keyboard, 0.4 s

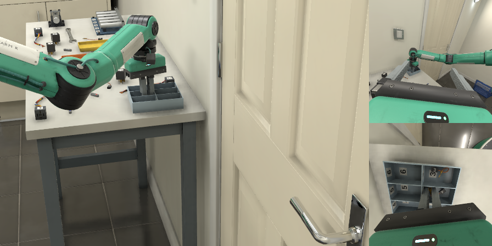R -119 699 1657, 4 100 -5, -90 1 -44, 8. L -533 366 1778, 82 7 -57, -57 -2 -82, 110. Camera 714, -1 43 90, 100 2 0

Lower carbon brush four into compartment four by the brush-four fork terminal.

R> r4 e6
